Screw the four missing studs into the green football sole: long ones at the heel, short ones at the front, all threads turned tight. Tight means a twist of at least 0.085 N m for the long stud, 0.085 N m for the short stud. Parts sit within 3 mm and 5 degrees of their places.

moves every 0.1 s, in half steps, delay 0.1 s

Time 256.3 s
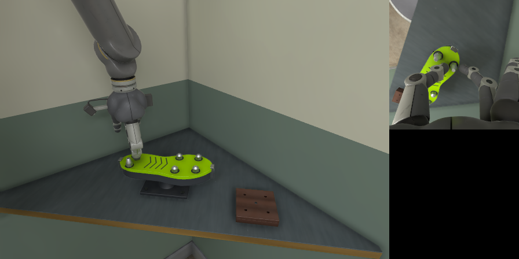C527 R456590391500600500443500582023t500476676i530622659m500522679r470624657e435439340

R500502500500398500500e532502489
R500500500500398500500
R500500500498396501500
R502500499500398500500
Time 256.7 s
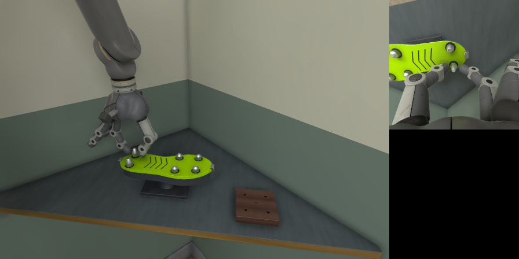C527 R456590390500600500401500516023t500476676i530622659m500522679r470624657e443439337

R502500499500406500500
R499500498500442500500
R498500501500482500500
R500500500500498500500
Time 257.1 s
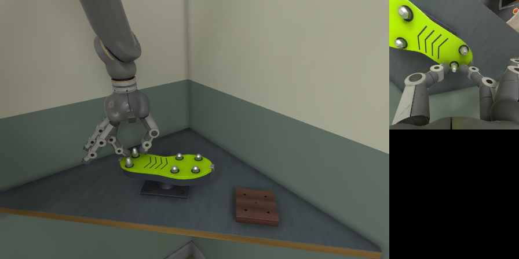C527 R456590390500600500405500470023t500476676i530622659m500522679r470624657e448440334

R500500500
Rt500504500i500503498m500495499
R499500498500504500500t500505500m500494499
R500500500500506500500t500505500m500494500
